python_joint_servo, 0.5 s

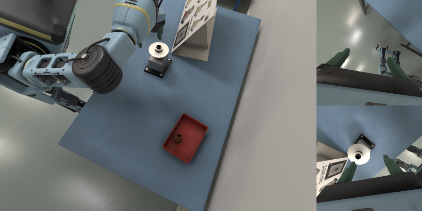R joints 143 20 -93 93 111 -94 133, 483 -49 1041, 0 0 -100, -86 -51 0, 80. L joints 51 114 8 129 126 -97 39, 301 384 1082, 0 0 -100, 0 -100 0, 110. Torso joints 365. Base. Camera 526 -622 1616, 0 44 -90, 100 3 2
right.servo_j([2.490, 0.343, -1.618, 1.631, 1.945, -1.633, 2.323])
right.gripper.move(0.080)
left.servo_j([0.890, 1.987, 0.133, 2.259, 2.205, -1.692, 0.678])
left.gripper.move(0.110)
torso.move(0.365)
base.move(0.000, 0.000, 0.000)

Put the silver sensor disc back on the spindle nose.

right.servo_j([2.560, 0.428, -1.573, 1.776, 2.026, -1.669, 2.403])
left.servo_j([0.890, 1.989, 0.135, 2.257, 2.207, -1.692, 0.677])
